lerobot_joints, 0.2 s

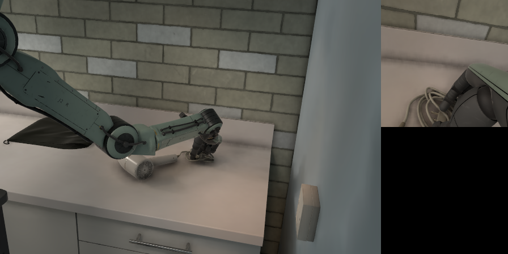R joints 38 40 52 35 -63 -18, 732 -325 29, 16 39 -90, 94 -34 2, 11, tips 20 32 149, 22 72 148, 8 53 88, -13 48 80. Torso joints 671. Camera -589 -576 671, 91 19 -37, 23 -97 4
{"j1.pos": 38.3, "j2.pos": 39.8, "j3.pos": 52.4, "j4.pos": 35.3, "j5.pos": -63.3, "j6.pos": -18.0, "grip.pos": 10, "thumb_x.pos": 19.6, "thumb_y.pos": 32.4, "thumb_z.pos": 148.7, "index_x.pos": 21.7, "index_y.pos": 72.2, "index_z.pos": 148.0, "middle_x.pos": 8.2, "middle_y.pos": 52.7, "middle_z.pos": 88.4, "ring_x.pos": -13.2, "ring_y.pos": 48.3, "ring_z.pos": 79.8, "t1.pos": 671.2}

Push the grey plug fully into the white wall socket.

{"j1.pos": 38.1, "j2.pos": 40.3, "j3.pos": 49.9, "j4.pos": 34.8, "j5.pos": -62.2, "j6.pos": -18.4, "grip.pos": 19, "thumb_x.pos": 19.1, "thumb_y.pos": 30.6, "thumb_z.pos": 148.9, "index_x.pos": 17.7, "index_y.pos": 89.2, "index_z.pos": 151.0, "middle_x.pos": 8.2, "middle_y.pos": 52.9, "middle_z.pos": 88.6, "ring_x.pos": -13.2, "ring_y.pos": 48.3, "ring_z.pos": 80.0, "t1.pos": 670.3}
